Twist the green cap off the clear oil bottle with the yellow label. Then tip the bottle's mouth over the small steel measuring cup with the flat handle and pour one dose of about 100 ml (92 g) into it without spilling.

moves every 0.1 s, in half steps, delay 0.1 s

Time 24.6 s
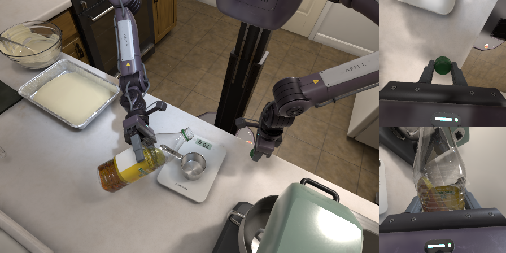C556 R478648317528503404466407487071e454603450 L564678343500600500529500596035e626567347

R496514471492500521500 L500534504
R498510481494502516500 L501522502498500501521
R499504494497502508500 L501510502
R501498502 L502502504500500500500
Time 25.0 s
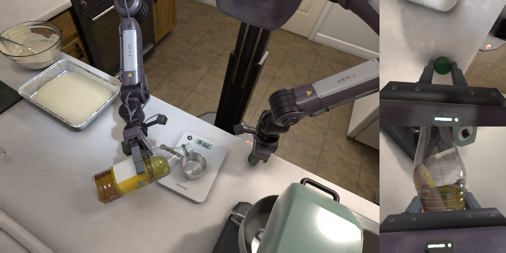C556 R477651311527503404478403491071e460606443 L564685343500600500529500596035e625572346

hold
hold
hold
R501496502499500503500 L499494503
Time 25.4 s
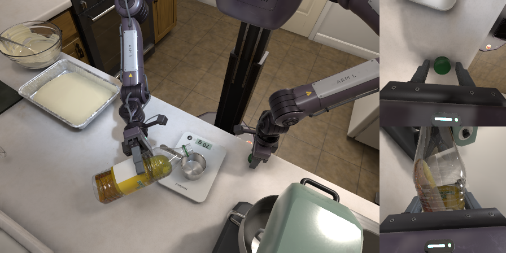C556 R477651311527503404479403491071e461607442 L564686343500600500529500596056e624572346

L499474503
L501450502501500502540
L507434501502498508540
L513426500502496514540
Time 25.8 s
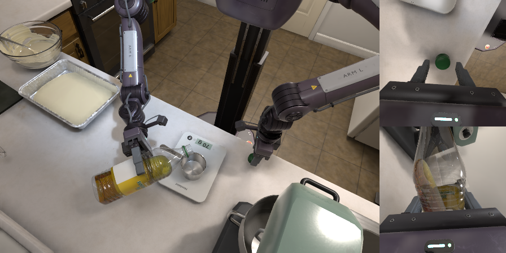C556 R477651311527503404479403492071e461607442 L564679343498600501529500596056e627570347

L520422500504494523540e585476532
L526420499506492528540e598482545
L528420498508490532534e604492558
L525420497508490532500
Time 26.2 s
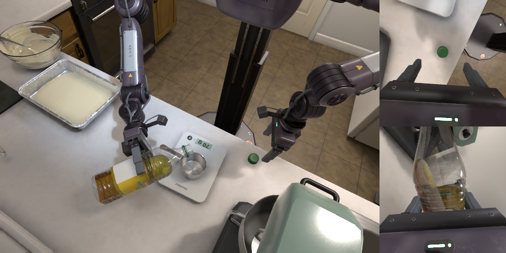C556 R477651311527503404479403492071e461606442 L569661342480598503524501597098e646565354

L524420495506492532500
L524418495505492531500
L525418497507490530500
L523420498507490530500
